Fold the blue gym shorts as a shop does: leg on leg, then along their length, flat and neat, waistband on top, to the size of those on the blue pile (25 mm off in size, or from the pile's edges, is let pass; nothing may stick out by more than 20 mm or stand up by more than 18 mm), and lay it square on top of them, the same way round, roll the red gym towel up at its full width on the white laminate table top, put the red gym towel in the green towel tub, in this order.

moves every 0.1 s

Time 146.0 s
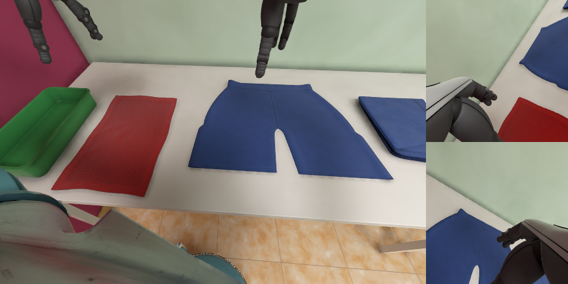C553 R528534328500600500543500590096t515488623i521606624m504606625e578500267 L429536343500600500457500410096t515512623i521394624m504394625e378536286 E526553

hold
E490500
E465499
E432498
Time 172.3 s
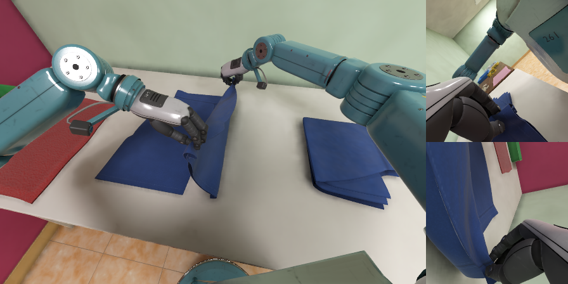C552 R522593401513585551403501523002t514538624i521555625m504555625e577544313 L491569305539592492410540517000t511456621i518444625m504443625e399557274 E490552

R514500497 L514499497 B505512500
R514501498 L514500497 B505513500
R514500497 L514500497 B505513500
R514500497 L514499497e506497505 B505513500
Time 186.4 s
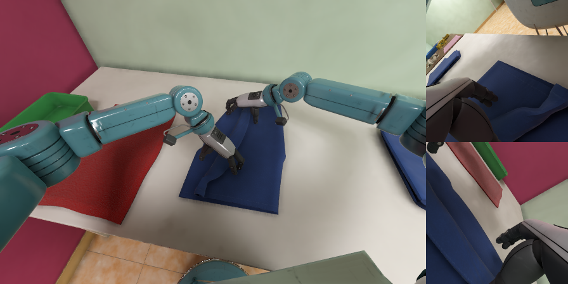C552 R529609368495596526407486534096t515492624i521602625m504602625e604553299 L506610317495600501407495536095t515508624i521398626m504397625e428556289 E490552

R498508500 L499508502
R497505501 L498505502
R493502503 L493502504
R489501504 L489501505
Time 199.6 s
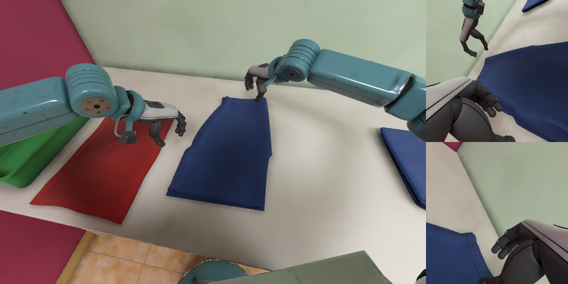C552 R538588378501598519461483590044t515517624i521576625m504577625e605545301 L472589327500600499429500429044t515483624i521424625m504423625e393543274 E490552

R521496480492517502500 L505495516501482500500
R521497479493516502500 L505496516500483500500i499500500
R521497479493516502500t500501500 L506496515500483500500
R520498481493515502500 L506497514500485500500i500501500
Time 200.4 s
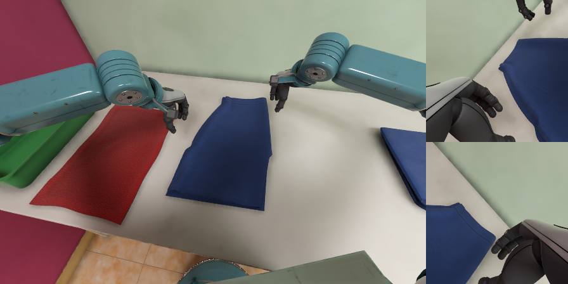C552 R554586361499600500504500600043t515518624i521576625m504576625e614543294 L476586338500600499467499406043t515482624i521425625m504424625e403542282 E490552

L501500501501499500500
hold
L500500500500500500500
hold
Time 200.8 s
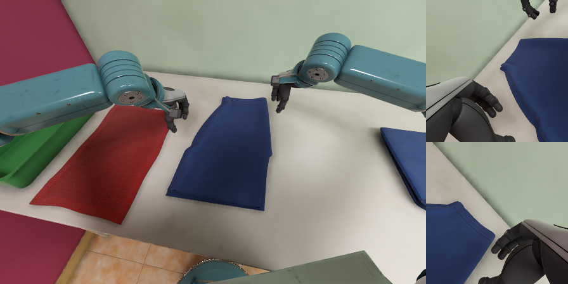C552 R554586361499600500504500600043t515518624i521576625m504576625e614543294 L476586339500600500468500405043t515482624i521425625m504424625e403543282 E490552

R499500501
R497500505500501500500
R494501511
R491503518499501500500
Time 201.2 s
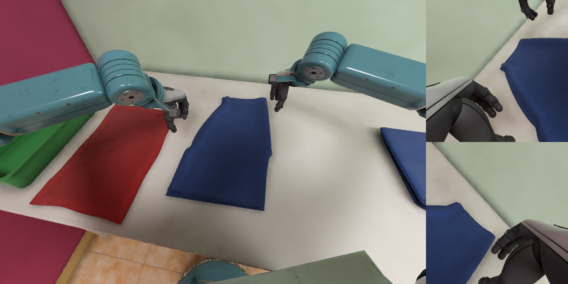C552 R553587363499600500505500600043t515518624i521576625m504576625e612543295 L476586339500600500468500405043t515482624i521425625m504424625e403543282 E490552

R488505523499501500500
R486508527
R486511530500502499500e474502518
R486513530
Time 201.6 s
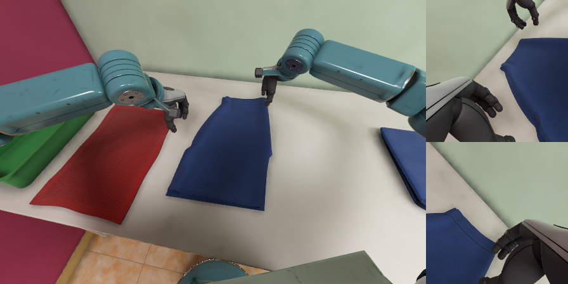C552 R548590374500600498507502600043t515518624i521576625m504576625e602544303 L476586339500600500468500405043t515482624i521425625m504424625e403543282 E490552

R486514529500502500500
R487516527500502500500
R487517526500502500500
R488518525500502500500
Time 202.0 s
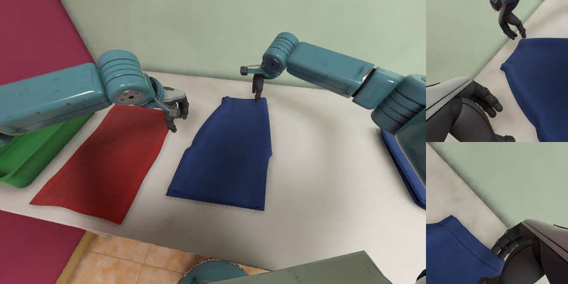C552 R542596386500600497510503599043t515518624i521576625m504576625e590547309 L476586339500600500468500405043t515482624i521425625m504424625e403542282 E490552

R489519524500502500500i500499500
R491521522t500504500i500497500m500499500
R491522520t500501500i500499500
R493523517t500503500i500498500m500499500
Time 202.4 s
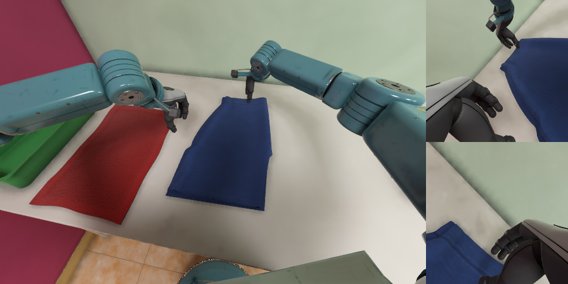C552 R538605395500600497512503599039t516520624i521574625m504575625e576550312 L476586339500600500468500405043t515482624i521425625m504424625e403542282 E490552

R494522514t500499500i500501500
R496518511
R497512507
R499507504
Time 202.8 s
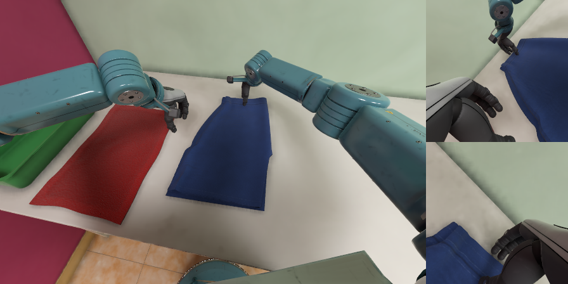C552 R536613400500600497512503599040t515519624i521575625m504575625e566553313 L476586339500600500468500405043t515482624i521425625m504424625e403542282 E490552

hold
R500500500
hold
hold
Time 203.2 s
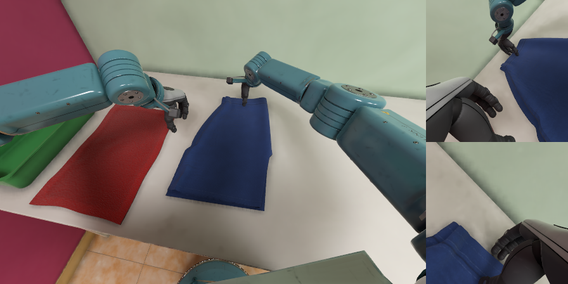C552 R536613400500600497512503599041t515519624i521575625m504575625e566553313 L476586339500600500468500405043t515482624i521425625m504424625e403542282 E490552

hold
R500501500
R500502500
R500503500
R500503500
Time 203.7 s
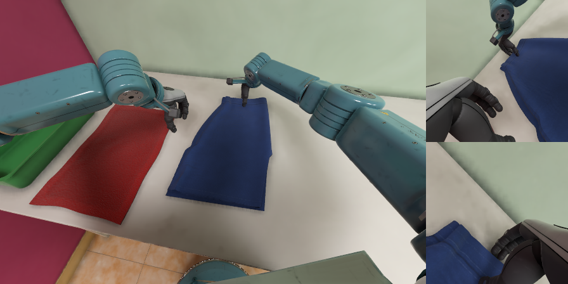C552 R536614400500600497512503599041t515519624i521575625m504575625e565554313 L476586339500600500468500405043t515482624i521425625m504424625e403543282 E490552

R500503500
R500503500
R500503500t499500500
R500503500
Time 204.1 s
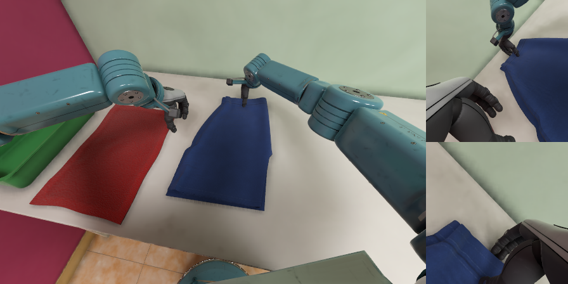C552 R536615401500600497512503599040t515519624i521575625m504575625e565554313 L476586339500600500468500405043t515482624i521425625m504424625e403543282 E490552

hold
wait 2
R501503500499501500500
R501503500498501500500
R500503500498500500500 L500500500
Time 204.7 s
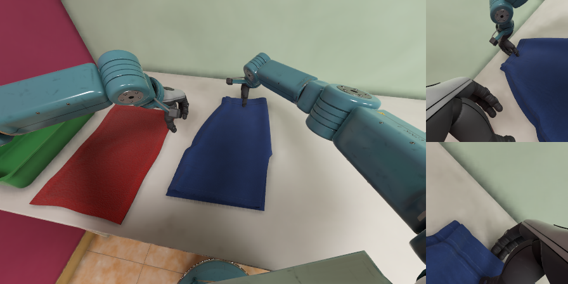C552 R536615400499600496512504599040t515519624i521575625m504575625e563553313 L476586339500600500468500405043t515482624i521425625m504424625e403543282 E490552

R500503500498500500500t500502500i500498500m500498500
R500503499t501504500i500497500m500499500
Rt501501500i500498500m500498500
R500503498t501506499i500496499
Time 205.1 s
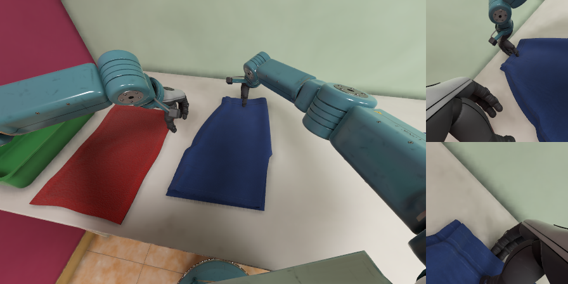C552 R535615400499600494512506599037t515521624i521572625m504573625e562553313 L476586339500600500468500405043t515482624i521425625m504424625e403543282 E490552

R500503497t502518496i500488497m500494498
Rt503529491i499481495m500490497
R500503498t503530490i499482495m500489497
R500502498t503522491i500486495m500491498
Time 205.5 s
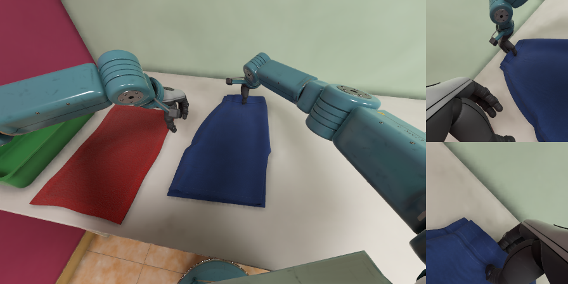C552 R535615399499600494512506599008t516541619i520562623m504565623e564554313 L476586339500600500468500405043t515482624i521425625m504424625e403543282 E490552

R501502497t502516494i500485495m500493499
R501503497t502513495m500494499
Rt502514495i499483495m500494499
R500503497t501513495
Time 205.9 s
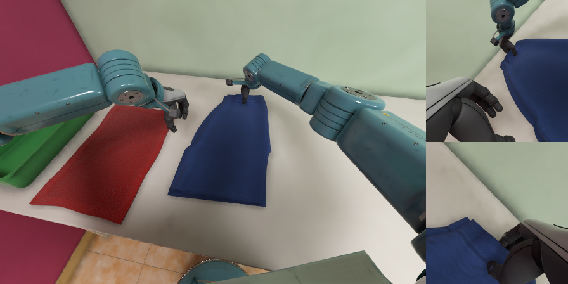C552 R535615398499600494512506599003t517544619i521562624m504561623e566554313 L476586339500600500468500405043t515482624i521425625m504424625e403543282 E490552

R500503497m501494498
R500503497t501513495i499483494m501493498
R500504497t502516494i499481493m500492498
R500504496t502518492i498480492m500491497
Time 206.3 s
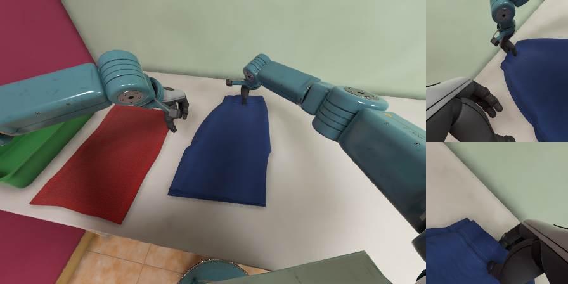C552 R535615398499600494512506599002t516543620i522561625m504560624e567554312 L476586339500600500468500405043t515482624i521425625m504424625e403543282 E490552

R500503496t502520491i498479491m500491496
Rt502520490i498478491m501491496
R501504499
R501504499t503521490i501477491m501491496
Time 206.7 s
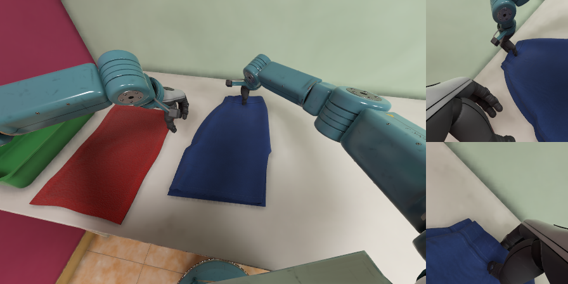C552 R535615397499600494512506599001t515544621i517560625m504558624e568554312 L476586339500600500468500405043t515482624i521425625m504424625e403543282 E490552

Rm501491496
Rm500490496
Rt502523489m500490496
Ri490484493
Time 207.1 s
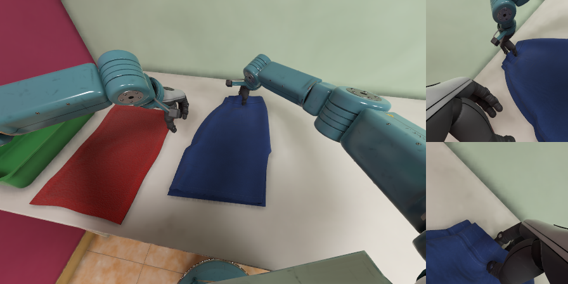C552 R535615397499600494512506599000t516544621i530554624m504558624e568554312 L476586339500600500468500405043t515482624i521425625m504424625e403543282 E490552

Rm501489496
Rt503523488i491483492
Ri495480491
Rt506523488i498478490m501488494
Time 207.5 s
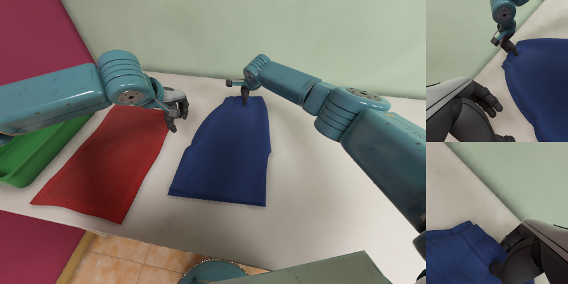C552 R535615397499600494512506599000t512544621i517558625m503558625e568554312 L476586339500600500468500405043t515482624i521425625m504424625e403543282 E490552

Rt507524488
hold
hold
hold
R500499499500500500500
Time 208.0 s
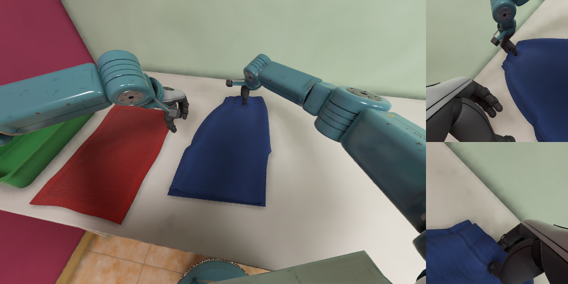C552 R535615397499600494512506599000t514544621i523557626m505558625e568554312 L476586339500600500468500405043t515482624i521425625m504424625e403543282 E490552

R499497497501499500500
R499492495502499499500m500488495
R499486494503500499500
R499481493504500499500
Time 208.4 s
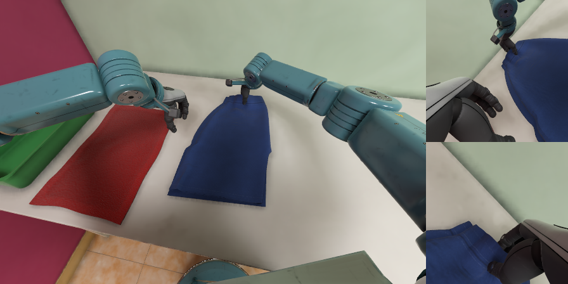C552 R535611395500600497512503599000t514544621i523557626m504557625e573554312 L476586339500600500468500405043t515482624i521425625m504424625e403542282 E490552

R499480491504500500500m501488494
R499480489504500500500
R499480488503500499500
R498481487503500499500
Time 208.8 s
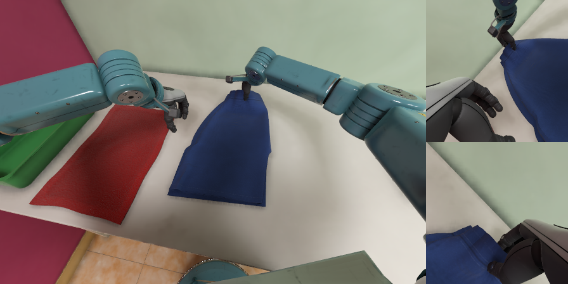C552 R534603391501600503512497599000t515544621i523557626m505557625e581552311 L476586339500600500468500405043t515482624i521425625m504424625e403542282 E490552

R498482487
R498484487502500500500
R499486488502500500500
R499490490502500499500
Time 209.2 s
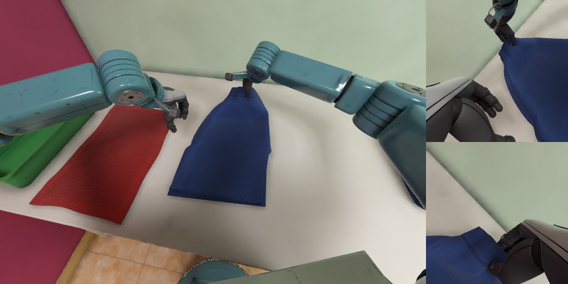C552 R534596385501600507512493599000t515544621i523557626m505557625e586550309 L476586339500600500468500405043t515482624i521425625m504424625e403542282 E490552

R499493493
hold
R500499499
hold
hold
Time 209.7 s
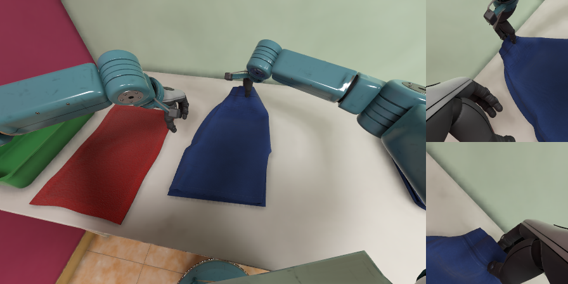C552 R533594384502600508512492599000t515544621i523557626m505557625e587550309 L476586339500600500468500405043t515482624i521425625m504424625e403542282 E490552

hold
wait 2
R500496498501500500500e503495500
R499492495
R499488491501500500500
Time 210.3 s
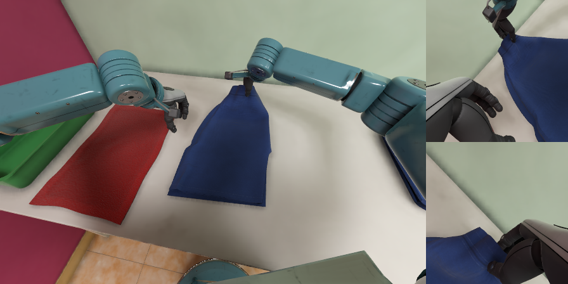C552 R533592382502600509512491599000t515544621i523557626m505557625e588548309 L476586339500600500468500405043t515482624i521425625m504424625e403542282 E490552

R498485488502500500500
R498481485503500500500
R498479483
R498479481502500500500i497477489
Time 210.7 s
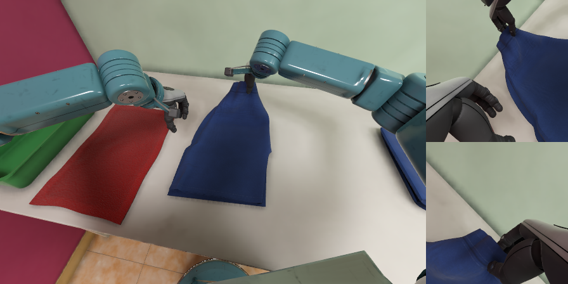C552 R532584376502599512512488599000t515544621i523557626m505557625e591546308 L476586339500600500468500405043t515482624i521425625m504424625e403542282 E490552

R497480480503500500500
R497481480503500499500
R497482480502500499500t505525488
R498484480502500500500
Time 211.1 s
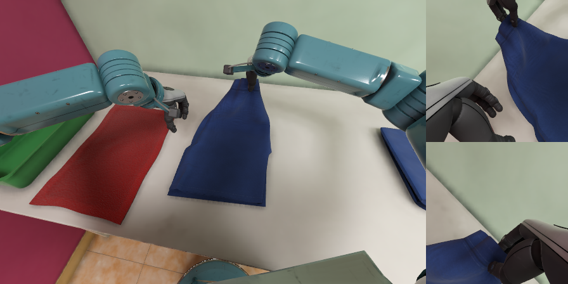C552 R531576367503599516511483598000t514544622i521558626m504557625e594544307 L476586339500600500468500405043t515482624i521425625m504424625e403542282 E490552

R498485479502500500500e506492498
R497485478502500499500e504491499
R497485477502500499500
R497487476502500499500
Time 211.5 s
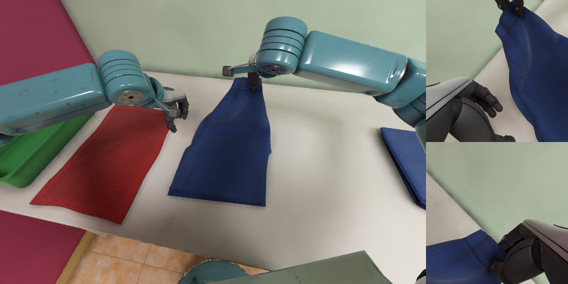C552 R530570358503598520511480597000t514544622i521558626m504558626e596541307 L476586339500600500468500405043t515482624i521425625m504424625e403543282 E490552

R497487476502500500500
R497488475502500500500
R497489475502500499500
R497490477502500499500
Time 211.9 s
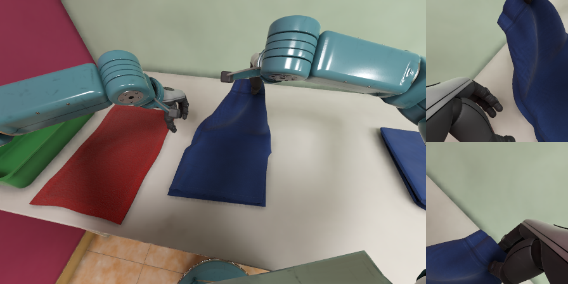C552 R529565347504597524511476596000t514544622i521558626m504558626e597539307 L476586339500600500468500405043t515482624i521425625m504424625e403543282 E490552

R497492480502500499500e498494502
R498494484e498492502
R499496489501500500500e498492501
R500498494e499495500
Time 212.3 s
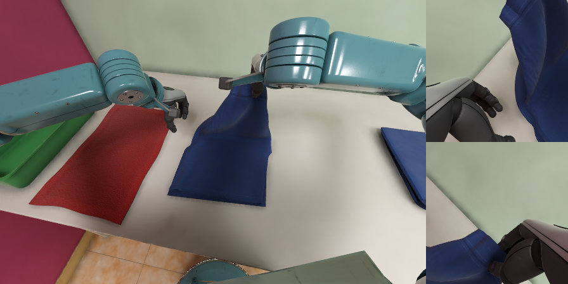C552 R528563341504596526511474596000t514544622i521558626m504558626e596536307 L476586339500600500468500405043t515482624i521425625m504424625e403542282 E490552

Re501497499
hold
hold
hold
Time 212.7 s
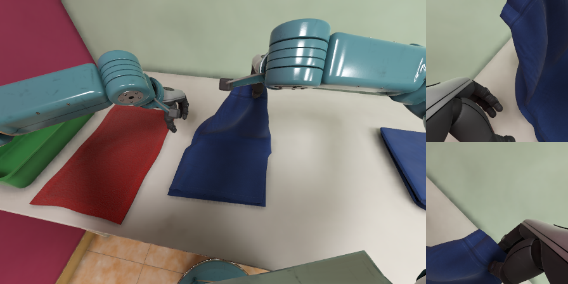C552 R529563341504597526511474596000t514544622i521558626m504558626e596536307 L476586339500600500468500405043t515482624i521425625m504424625e403543282 E490552

hold
R500500500
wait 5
R500500504
R501501509499500500500
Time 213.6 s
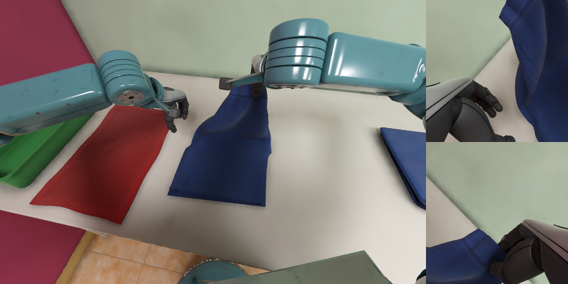C552 R529563342504597526511474596000t514544622i521558626m504558626e596536307 L476586339500600500468500405043t515482624i521425625m504424625e403543282 E490552

R502503515498500500500
R502504520497500500500
R502506524497500500500
R502508526497500501500
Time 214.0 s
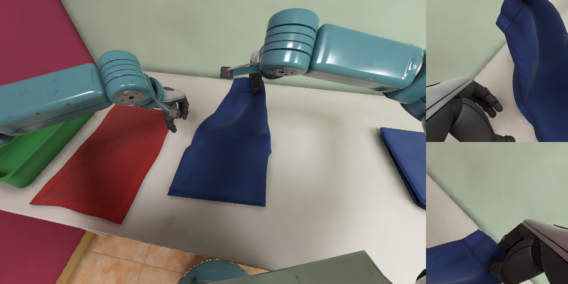C552 R529566351504598521511479597000t514544622i521558626m504558626e596537307 L476586339500600500468500405043t515482624i521425625m504424625e403543282 E490552

R503509526497500501500
R503510526497500501500
R503511525497500500500
R503511524497500500500
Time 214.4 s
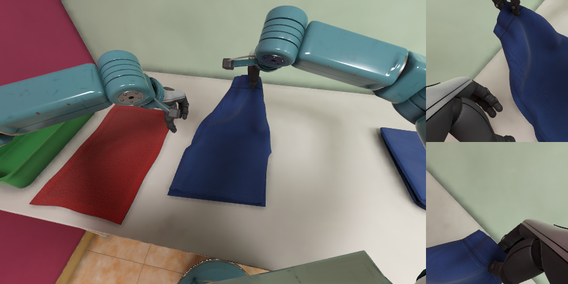C552 R531570362504599516511484598000t514544622i521558626m504558626e595539307 L476586339500600500468500405043t515482624i521425625m504424625e403543282 E490552

R502512523497500501500e496501502
R502513522497500501500
R503515521497500501500
R503516521497500501500
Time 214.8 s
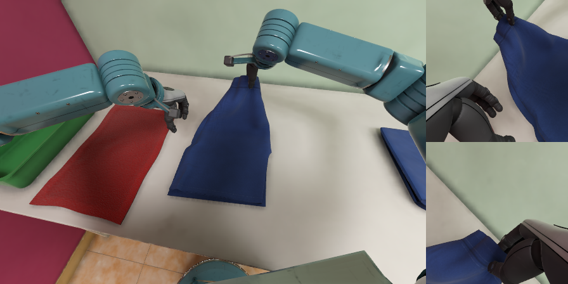C552 R532576371502599511511489599000t514544622i521558626m504558626e593540308 L476586339500600500468500405043t515482624i521425625m504424625e403543282 E490552

R502518520497500501500
R502519520498500500500
R503520519498500500500
R503521518498500501500
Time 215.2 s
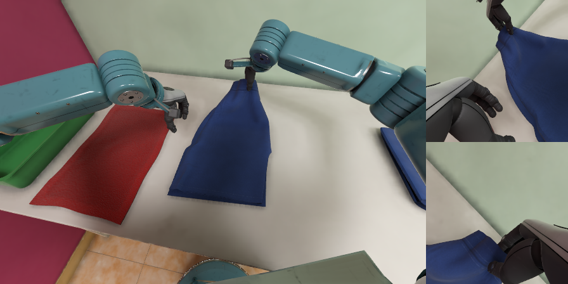C552 R533585379502600506511493599000t514544622i521558626m504558626e590544309 L476586339500600500468500405043t515482624i521425625m504424625e403543282 E490552

R502520516498500501500
R502518513498500500500
R501514509498500500500
R501510506
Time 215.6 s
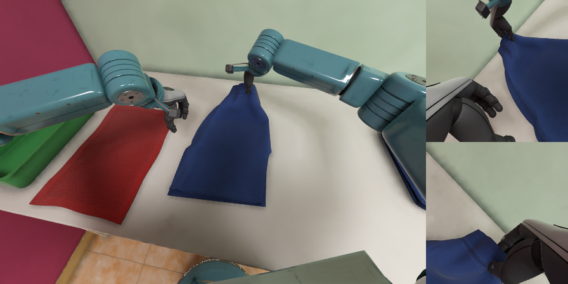C552 R533592384501600503511497599000t514544622i521558626m504557626e586547310 L476586339500600500468500405043t515482624i521425625m504424625e403543282 E490552

R500505503
hold
hold
hold
R501508506499501501500
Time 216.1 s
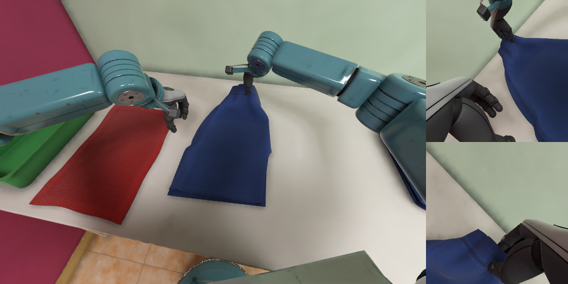C552 R533593385501600503511497599000t514544622i521558626m504557626e585547310 L476586339500600500468500405043t515482624i521425625m504424625e403543282 E490552

R502516512498501501500
R502518513498500501500e489503503
R501517512498500500500e489502503
R501516511498500500500
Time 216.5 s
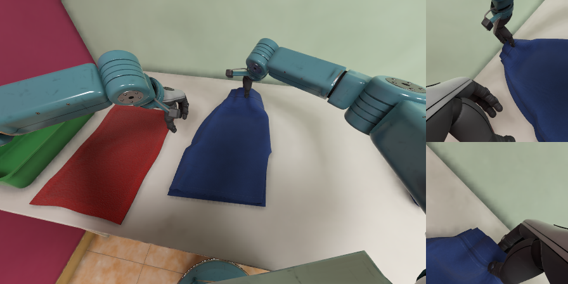C552 R534600390500600499512500599000t514544622i521558626m504557626e581549311 L476586339500600500468500405043t515482624i521425625m504424625e403542282 E490552

R501515511498500501500
R501514510498500501500
R501514509498500501500
R501513508498500501500
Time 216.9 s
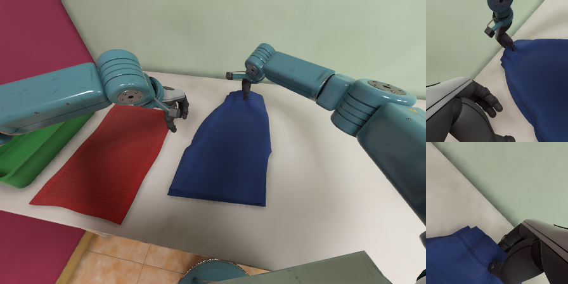C552 R535606394499600496512504599000t514544622i520558626m504557626e575551312 L476586339500600500468500405043t515482624i521425625m504424625e403542282 E490552

R501513507498500501500
R500512506497500500500
R501511506497500500500
R501509506497500500500
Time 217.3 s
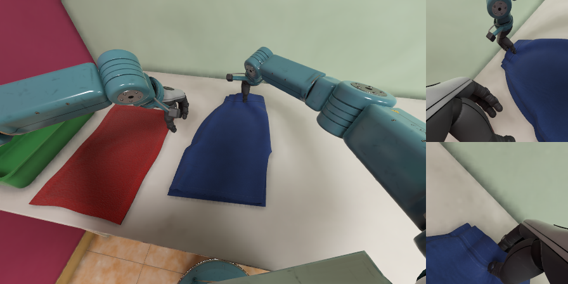C552 R535611397498600492512508599000t514544622i520558626m504557626e569552313 L476586339500600500468500405043t515482624i521425625m504424625e403542282 E490552

R501507505497500501500
R500504505t504518492i499482492m500491496
R501501505500500500500t502503499i500493497m500497498
R501500504t502490502i501503499m500504499
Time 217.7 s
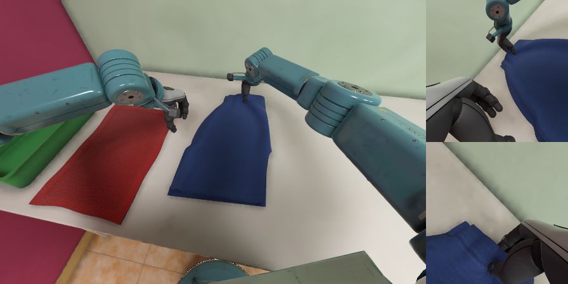C552 R535613399498599490512511599000t514543622i521558626m504558626e563552313 L476586339500600500468500405043t515482624i521425625m504424625e403542282 E490552

R500500504i501501500m501502500
R501501504t501485502i500507500m501507500
R501501504t501490501i500504500m500504500
R501500504t500491501i500509500m500510500
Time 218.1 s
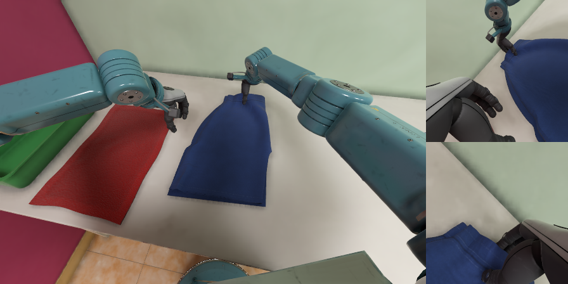C552 R536613400498599490512511599020t516528624i521564625m504564625e559551313 L476586339500600500468500405043t515482624i521425625m504424625e403542282 E490552

R500500504t500499500i500505499m500506500
R500500504t500495500i500510499m500510500e474493498
Rt500498500i500503500m500503500e473493497
R501499504502500499500t500494500i500504501m500504500e491498498
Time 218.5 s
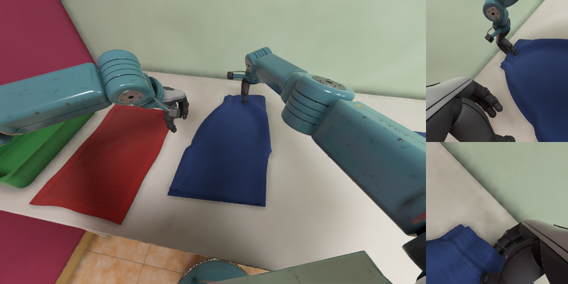C552 R536613402498599490512510599033t515524625i521572625m504572625e549549313 L476586339500600500468500405043t515482624i521425625m504424625e403542282 E490552

R503499505504500499500m500501500e513504501
R503498506505500499500t500495500i500502500m500502500e523505502
R503495504505500499500t500498500i500501500e525504501
R502493501504500499500
